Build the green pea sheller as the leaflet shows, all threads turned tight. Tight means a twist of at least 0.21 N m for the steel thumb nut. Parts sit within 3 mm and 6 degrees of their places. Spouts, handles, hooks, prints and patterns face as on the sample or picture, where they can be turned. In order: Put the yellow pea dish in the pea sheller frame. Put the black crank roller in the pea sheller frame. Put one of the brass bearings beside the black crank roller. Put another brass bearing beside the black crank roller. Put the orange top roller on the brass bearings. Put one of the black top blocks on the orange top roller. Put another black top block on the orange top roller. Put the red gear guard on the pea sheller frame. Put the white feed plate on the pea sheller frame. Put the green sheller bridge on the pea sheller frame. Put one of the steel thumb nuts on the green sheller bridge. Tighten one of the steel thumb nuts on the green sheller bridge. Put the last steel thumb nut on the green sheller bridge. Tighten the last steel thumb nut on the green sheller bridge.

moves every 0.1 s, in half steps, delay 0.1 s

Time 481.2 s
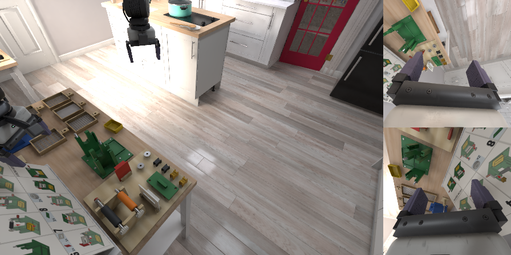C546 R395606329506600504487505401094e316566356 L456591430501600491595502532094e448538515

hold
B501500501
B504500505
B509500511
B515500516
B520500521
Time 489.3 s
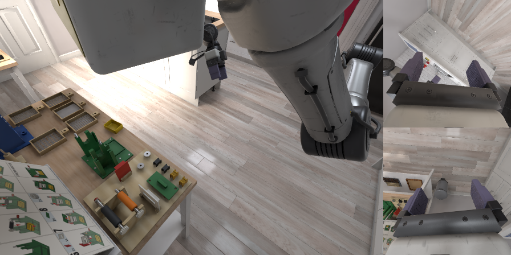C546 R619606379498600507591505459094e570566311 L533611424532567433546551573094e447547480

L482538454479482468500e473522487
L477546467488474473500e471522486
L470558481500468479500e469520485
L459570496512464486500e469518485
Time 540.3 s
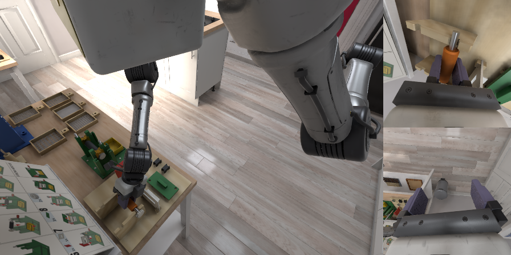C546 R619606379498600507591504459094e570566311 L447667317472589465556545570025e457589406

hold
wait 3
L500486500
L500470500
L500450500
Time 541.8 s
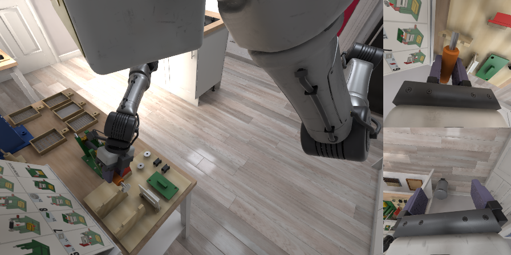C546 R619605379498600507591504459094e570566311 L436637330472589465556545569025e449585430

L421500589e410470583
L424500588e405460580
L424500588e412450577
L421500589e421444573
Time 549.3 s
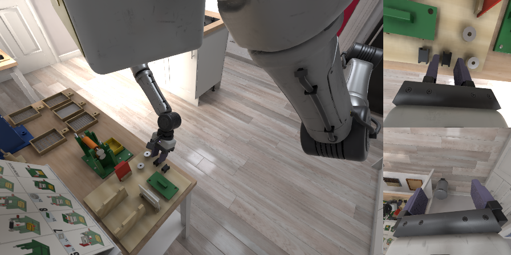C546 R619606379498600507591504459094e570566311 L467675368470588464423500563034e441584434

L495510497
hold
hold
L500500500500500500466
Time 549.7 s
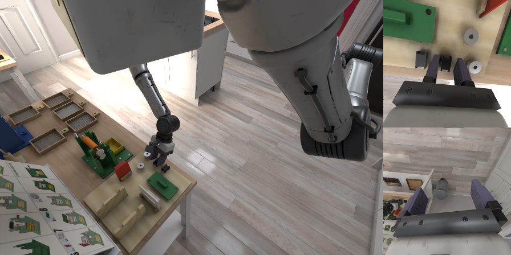C546 R619606379498600507591504459094e570566311 L466677367470588464423500563034e441584433

L500500500
hold
hold
hold
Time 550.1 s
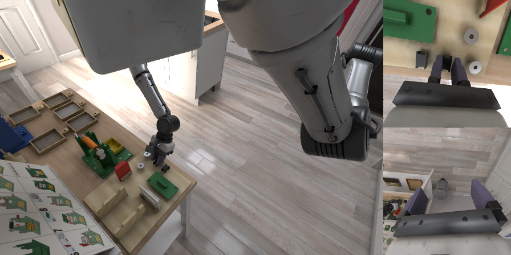C546 R619606379498600507591504459094e570566311 L466677367470588464423500563019e441584433

hold
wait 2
L500488500
L500474500
L501458503
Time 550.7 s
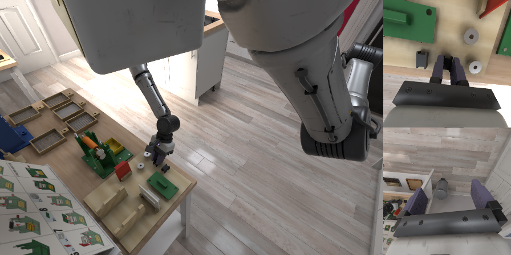C546 R619606379498600507591504459094e570566311 L466675367470588464423500563019e441583435

L499444502
L500424500
L500408500
L500398500
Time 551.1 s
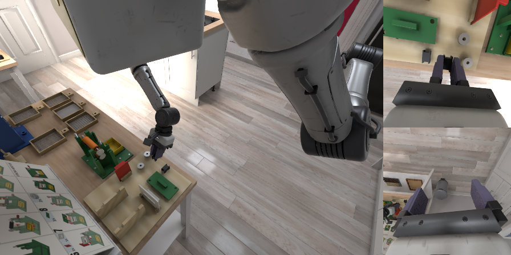C546 R619606379498600507591505459094e570566311 L466661367470588464423500563018e437580442

L496394500
L475400504
L449416509
L419448514
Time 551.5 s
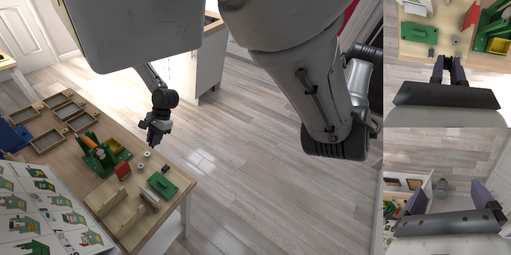C546 R619605379498600507591504459094e570566311 L463640368471588464422500563018e432575450

L399478517
L387496517
L389500518
L391500519
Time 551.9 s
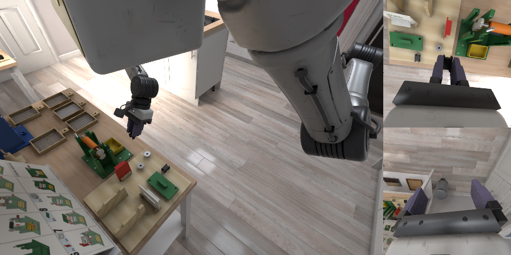C546 R619606379498600507591505459094e570566311 L442635371470588464422500563018e416567456

L391500519
L389500518
L391500519
L391500519
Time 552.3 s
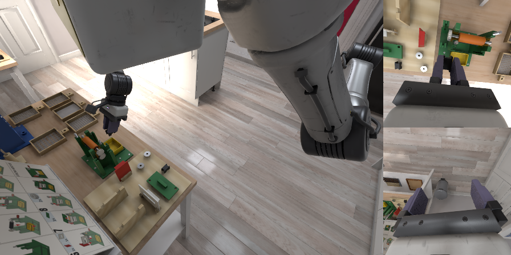C546 R619606379498600507591505459094e570566311 L419635375470588464423500563018e402557460

L393500520
L399500517
L413504516
L440506510
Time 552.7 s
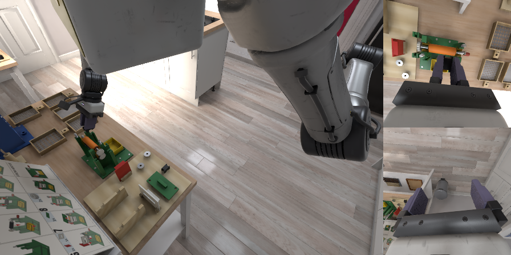C546 R619606379498600507591505459094e570566311 L397635379470588464423500563018e393548462

L464506507
L485504503
hold
hold
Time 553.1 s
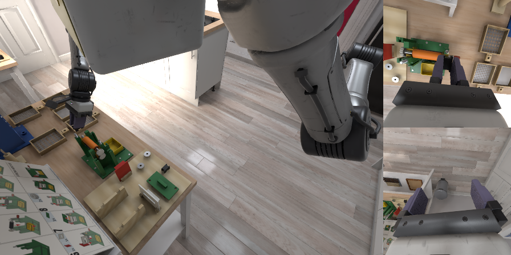C546 R619606379498600507591505459094e570566311 L390636381470588464423500563018e391546461

hold
hold
L501510498
L501520498
L501528498
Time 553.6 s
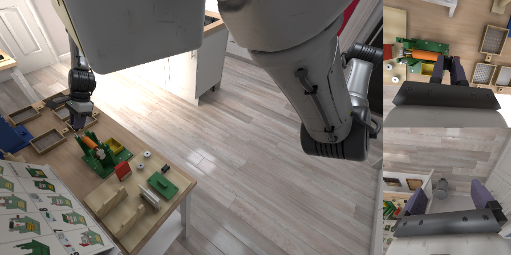C546 R619606379498600507591504459094e570566311 L390638380470588464423500563018e392548461

L500532500
L499536502
L500534500
L500528500
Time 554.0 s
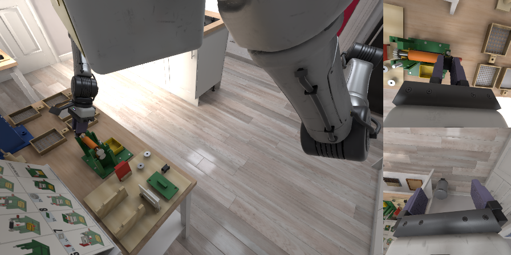C546 R619606379498600507591504459094e570566311 L390645380470588464423500563018e394552459

L500520500
L500516500
L500514500
hold
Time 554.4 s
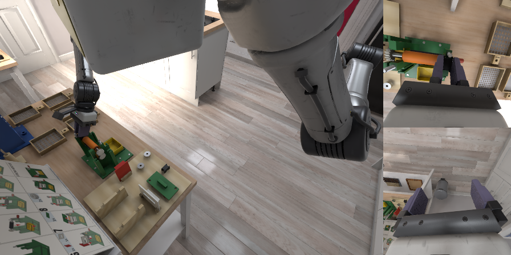C546 R619606379498600507591504459094e570566311 L390649380470588464423500563018e395554457

hold
L500502500
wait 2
L500502500500500500510
L500502500500500500507
hold
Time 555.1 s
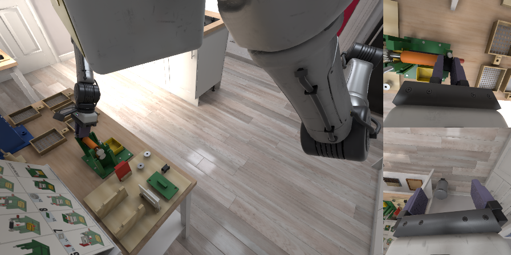C546 R619606379498600507591504459094e570566311 L390650380470588464423500563023e395554457

hold
L500492500
L500482500
L503464499500500500506
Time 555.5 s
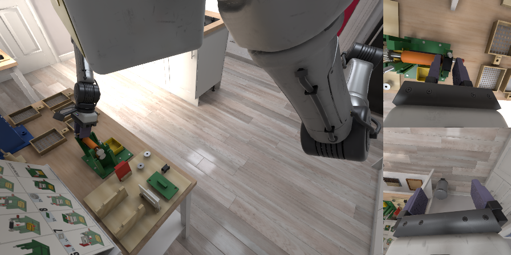C546 R619606379498600507591504459094e570566311 L390648380470588464423500563025e394553458

L507444499
L531446494
L568470485
L599498477
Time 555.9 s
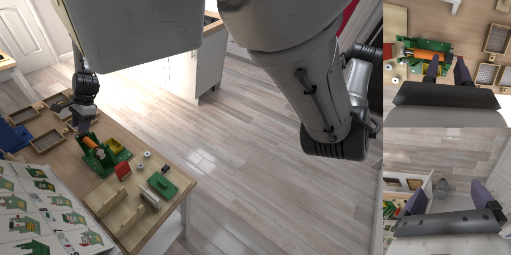C546 R619606379498600507591505459094e570566311 L397639379470588464423500563035e395551460

L607512477
L606516479
L606516479
L607516477
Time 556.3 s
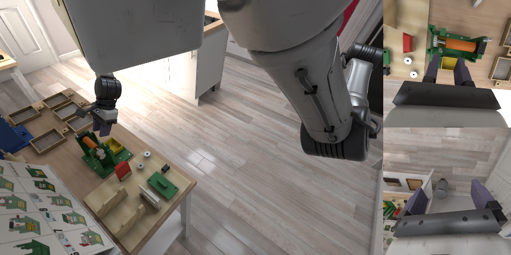C546 R619606379498600507591504459094e570566311 L420642374470588464423500563035e406562457

L607518477
L606518479
L606516479
L606516479
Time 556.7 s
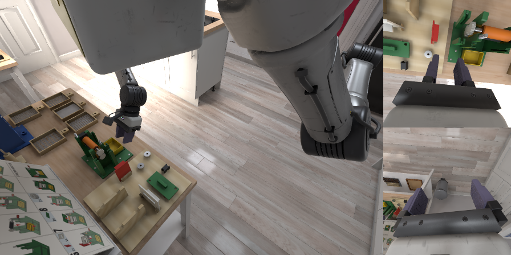C546 R619606379498600507591504459094e570566311 L442645370470588464423500563035e420571452

L605516476
L607518477
L606520479e570530461
L596534480
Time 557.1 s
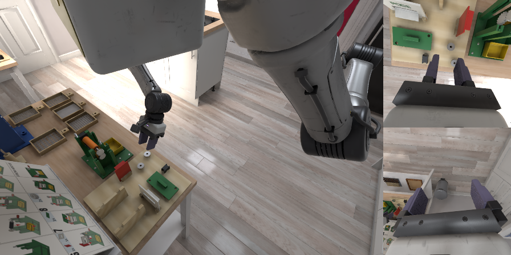C546 R619606379498600507591504459094e570566311 L465649365470588464423500563035e436579445

L580556483
L561574488
L533580493
L513570498
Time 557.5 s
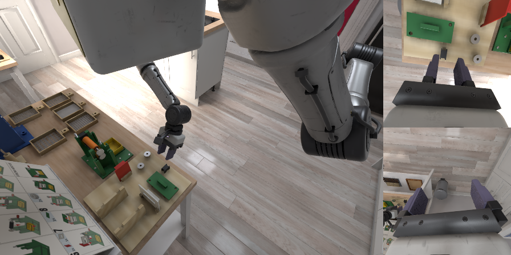C546 R619605379498600507591504459094e570566311 L478663362470588464423500563035e447583435

L502550501
L500526500
L497510501
hold
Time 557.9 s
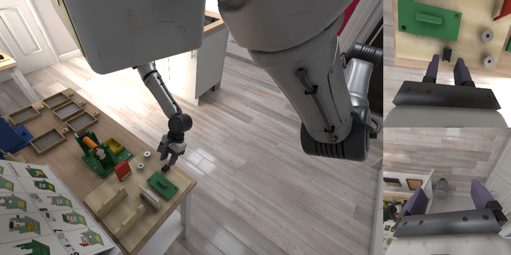C546 R619606379498600507591504459094e570566311 L478670362470588464423500563035e449585431

L500500500
hold
hold
hold
L499506497
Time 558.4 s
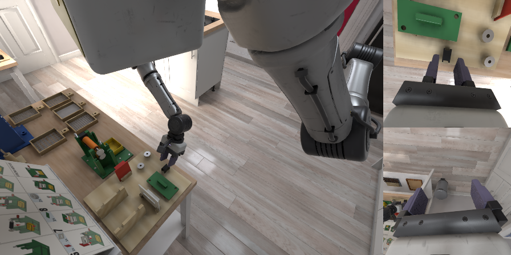C546 R619606379498600507591504459094e570566311 L478670362470588464423500563035e449585431

L497514494
L494520490
L491524491
L493522492
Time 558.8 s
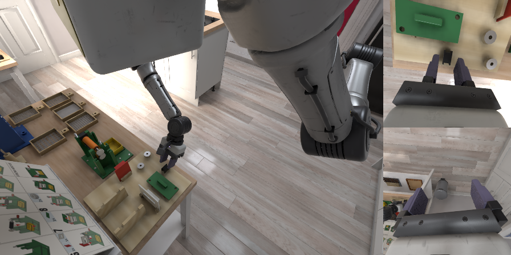C546 R619606379498600507591504459094e570566311 L478674360470588464423500563035e449586428

L495516493
L496510495
hold
hold
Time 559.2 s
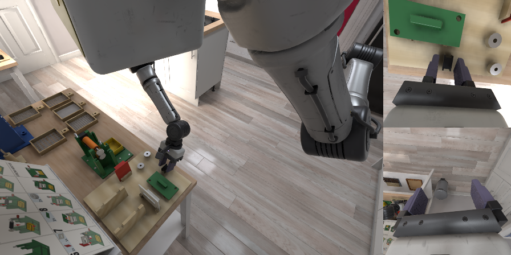C546 R619606379498600507591504459094e570566311 L476677359470588464423500563035e449586426

L502500501500498500466
hold
hold
hold
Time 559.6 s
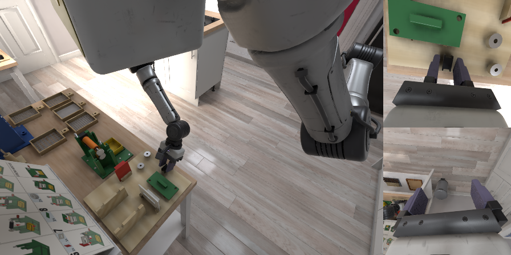C546 R619606379498600507591504459094e570566311 L477677359470588463422500563022e449586426

hold
hold
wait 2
L500486500
L500472500
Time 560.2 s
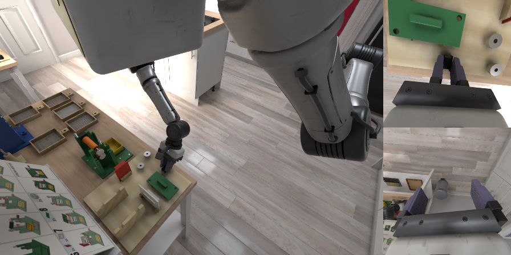C546 R619606379498600507591504459094e570566311 L477676359470588463422500563018e449586427

L500458500
L500444500
L500424500
L500408500
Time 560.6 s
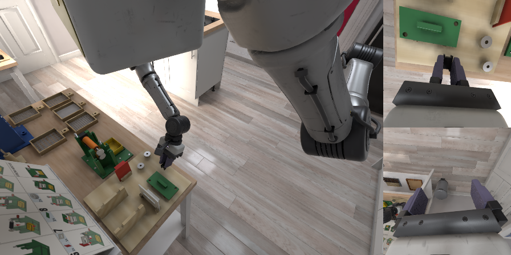C546 R619606379498600507591504459094e570566311 L477666359470588464422500563018e446584433

L500396500
L496394500
L472402501
L445418504
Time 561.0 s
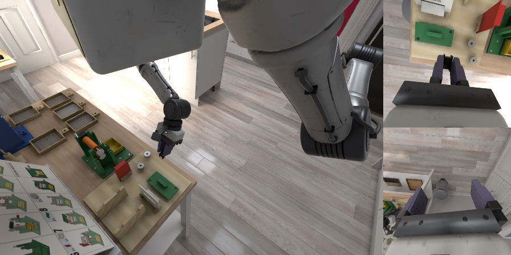C546 R619606379498600507591504459094e570566311 L476644359471588464422500563018e443581441

L414450507
L396480506
L387496506
L388500509
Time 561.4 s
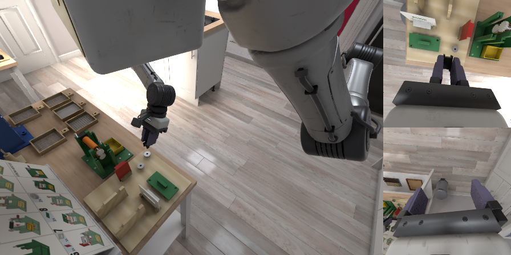C546 R619606379498600507591505459094e570566311 L457635361470588463422500563018e429577447

L389500510
L390500508
L389500507
L390502508500502500500
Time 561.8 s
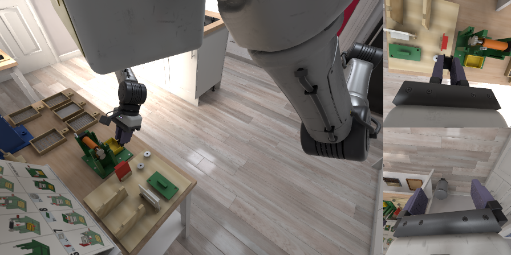C546 R619606379498600507591505459094e570566311 L434635362470588463422500563018e413570451

L399502508
L411504508
L437506506
L461506504
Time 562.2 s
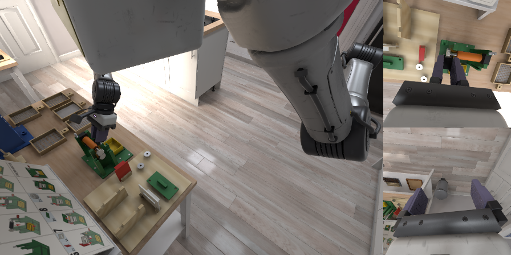C546 R619606379498600507591505459094e570566311 L413636364470588464423500563018e403564452

L486504501
hold
hold
hold
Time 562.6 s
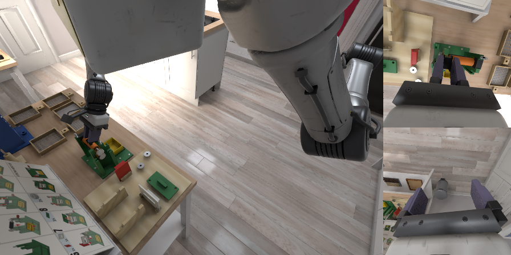C546 R619606379498600507591504459094e570566311 L410637364470588464423500563018e402563452

L500500500
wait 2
L502510501
L502520501500498500500
L502528501
L500532500
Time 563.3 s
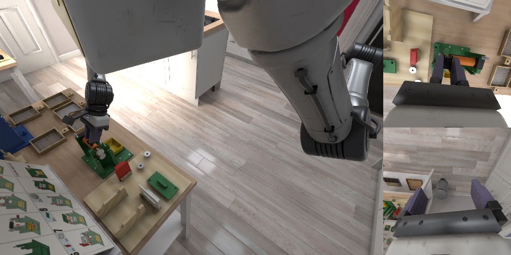C546 R619606379498600507591504459094e570566311 L411639364470588463422500563018e402564452

L500534500
L500532500
L500526500
L502520501
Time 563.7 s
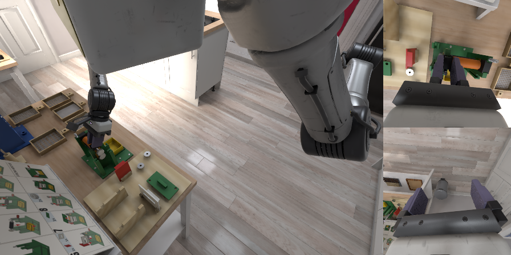C546 R619606379498600507591504459094e570566311 L410646364470588463422500563018e404566450

L502516501
L500514500
hold
L500502500
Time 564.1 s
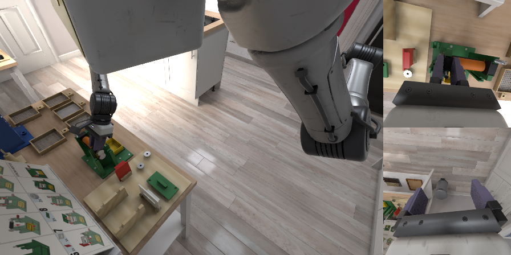C546 R619606379498600507591504459094e570566311 L411650364470588463422500563018e405567449

hold
hold
L500502500500500500510
L500502500500500500507
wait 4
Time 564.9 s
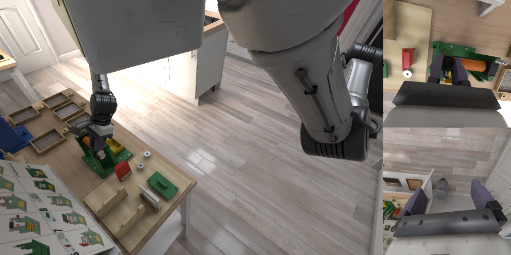C546 R619606379498600507591504459094e570566311 L411650364470588463422500563025e405567449

L498492499
L500482500
L500466500
L500448500
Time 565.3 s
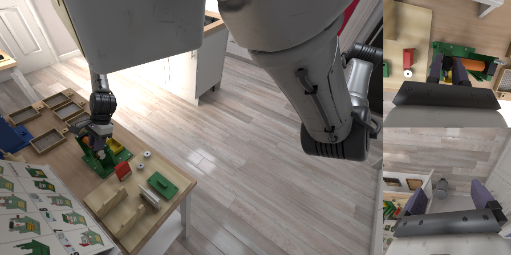C546 R619606379498600507591504459094e570566311 L411647364470588463422500563025e404566450

L504450497500506496540
L509472496501516489540
L513492493503524483540
L513500493503528479540
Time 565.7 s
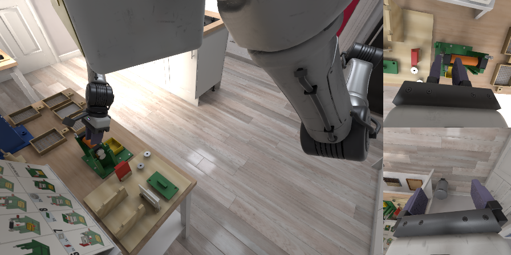C546 R619606379498600507591504459094e570566311 L412639364472590466427503568029e403565451

L516502493501530478540
L518506492501530478535
L519508490503528479500
L522508489503528479500
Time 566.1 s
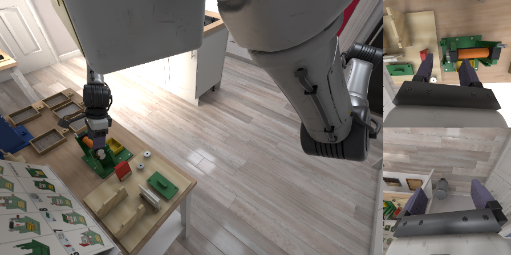C546 R619606379498600507591504459094e570566311 L415640362481594472445513582065e406568449

L523510488503530479500
L526512487504530477500
L524512486501528478500
L526512487501528478500
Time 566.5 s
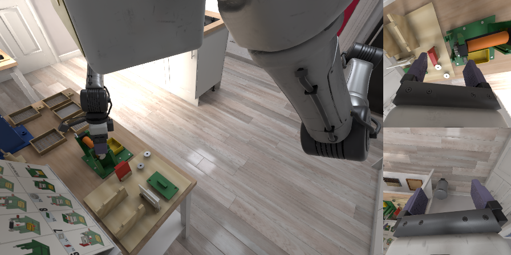C546 R619606379498600507591505459094e570566311 L419642360490597478467518593079e409571446

L536518485502530476500
L545524484499530472500
L553528483497530469500
L564534480494532465500
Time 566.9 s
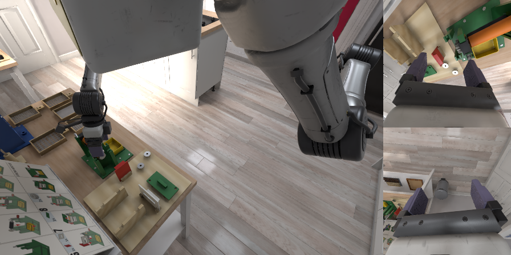C546 R617606380498600507591505459094e570566311 L419642358496598483487517598079e412574443

L573540479494534462500
L519502495498498499500
L522502494496492503500
hold
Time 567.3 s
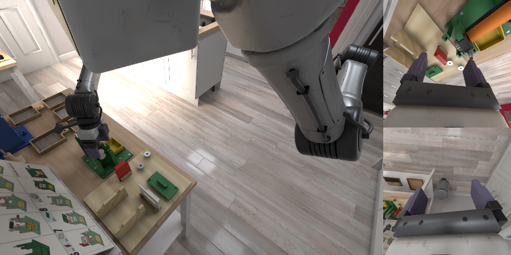C546 R620606379499600507591504459094e571566311 L421642357497599487493512599078e412575441

R489506503 L490500501
hold
hold
L498492499
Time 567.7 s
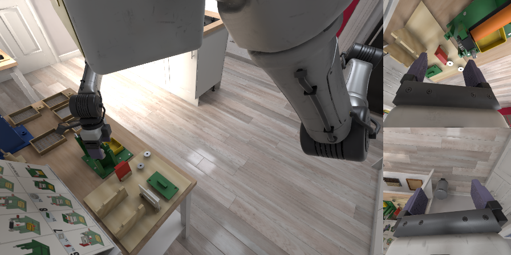C546 R619606379498600507591504459094e570566311 L421642357500599485497515599078e412575442

L497480498
L503484495498508495500
L509500491498516487500
L519518490496522482500
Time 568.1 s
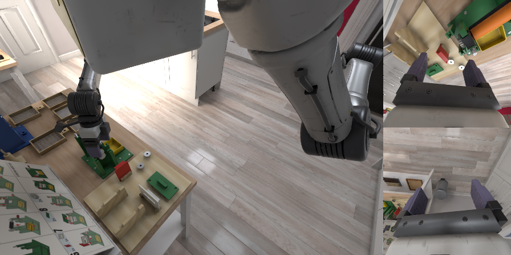C546 R619606379498600507591504459094e570566311 L421639356502599484501516599078e412575442

L523532492496526479500
L524536493494528478500
L524534493497528477500
L522530494497528477500
